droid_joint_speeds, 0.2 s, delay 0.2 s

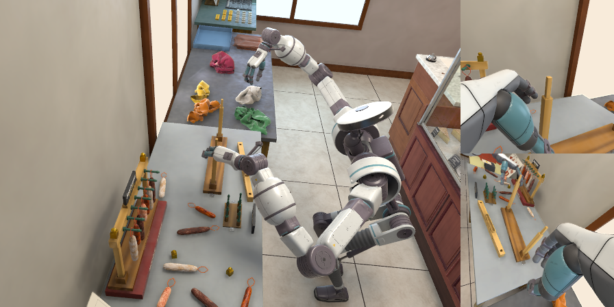R joints -23 107 95 92 115 -90 -19, 657 -454 345, 0 0 -100, 70 72 0, 37, tips 22 29 153, 30 87 155, 6 86 154. L joints 106 55 -46 112 73 -57 57, 797 144 242, 18 -64 -75, -96 6 -29, 107, tips 21 7 154, 30 -121 155, 5 -120 155. Torso joints 275. Base. Camera 758 1468 1332, 0 -78 -62, -100 -6 8

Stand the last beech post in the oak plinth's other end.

[-0.01, 0.00, 0.00, 0.00, 0.00, 0.00, -0.01, 0.69, 0.000, 0.000, 0.000, 0.000, 0.000, 0.000, 0.000, 0.000, 0.000, 0.29, -0.14, -0.20, 0.07, -0.46, -0.37, -0.11, 0.00, 0.000, 0.000, 0.000, 0.000, -0.010, -0.003, 0.000, 0.000, 0.000, 0.002, 0.000, 0.000, 0.00]
